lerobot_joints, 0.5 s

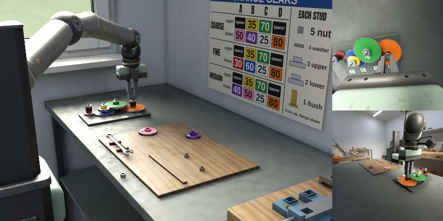R joints 41 65 -22 45 21 72 129, 502 -539 71, 0 0 -100, -12 -99 0, 12. Torso joints 512. Base. Camera -875 54 506, 84 -45 -32, -48 -88 -1
{"j1.pos": 41.3, "j2.pos": 65.2, "j3.pos": -22.1, "j4.pos": 45.4, "j5.pos": 21.2, "j6.pos": 72.3, "j7.pos": 129.0, "grip.pos": 11, "t1.pos": 512.2, "forward.pos": 0.0, "left.pos": 0.0, "turn_left.pos": 0.0}

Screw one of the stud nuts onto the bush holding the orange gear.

{"j1.pos": 39.7, "j2.pos": 65.8, "j3.pos": -26.6, "j4.pos": 45.5, "j5.pos": 25.4, "j6.pos": 72.9, "j7.pos": 154.9, "grip.pos": 25, "t1.pos": 512.2, "forward.pos": 0.0, "left.pos": 0.0, "turn_left.pos": 0.0}
